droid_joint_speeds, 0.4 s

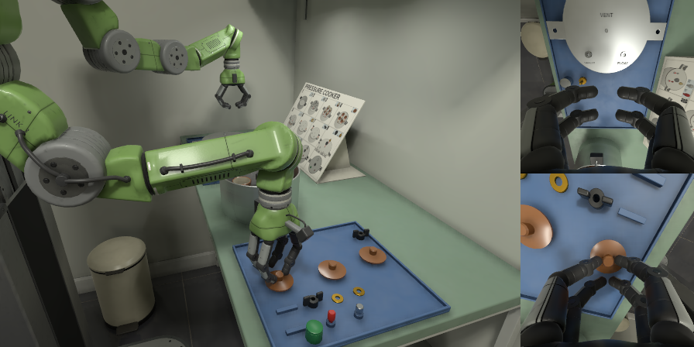R joints 3 -29 51 74 140 118 -65, 403 -216 34, 0 0 -100, -93 -37 0, 16, tips 18 -14 146, 18 18 147, -18 9 147, -18 -9 147. L joints 38 22 48 35 131 133 -88, 503 531 189, 0 0 -100, 100 -1 0, 24, tips 18 20 131, 18 -20 131, -18 -20 131, -18 20 131. Torso joints 811. Base. Camera 225 -689 465, 28 87 -41, 95 -31 -1

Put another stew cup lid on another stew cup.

[0.00, 0.00, 0.00, 0.00, 0.00, 0.00, 0.00, 1.00, 0.000, 0.018, -0.003, 0.000, -0.024, -0.005, 0.000, -0.019, -0.008, 0.000, 0.018, -0.008, 0.00, 0.00, 0.00, 0.00, 0.00, 0.00, 0.00, 0.81, 0.000, 0.000, 0.000, 0.000, 0.000, 0.000, 0.000, 0.000, 0.000, 0.000, 0.000, 0.000, 0.000, 0.000, 0.000, 0.000]
